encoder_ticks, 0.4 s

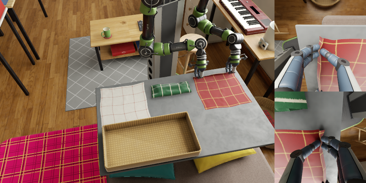R joints -54 -12 116 -39 -91 -111, 331 -9 17, 0 1 -100, -94 35 0, 1, tips 0 -8 145, 12 10 146, -12 9 147. L joints 4 -19 122 20 -67 150, 407 200 17, 0 0 -100, 91 -41 0, 0, tips 0 8 146, 12 -9 147, -12 -9 147. Torso joints 606. Base. Camera 1045 -811 1115, -57 27 -78, 48 88 -5
1430,1913,3369,1606,1012,787,1,0,-8,145,12,10,146,-12,9,147,2092,1826,3437,2272,1290,3754,0,0,8,146,12,-9,147,-12,-9,147,606,0,0,2048

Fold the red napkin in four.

1456,1927,3399,1610,992,738,0,0,-8,145,12,3,146,-12,1,146,2081,1855,3458,2259,1246,3783,0,0,7,145,12,0,147,-12,0,147,606,0,0,2048
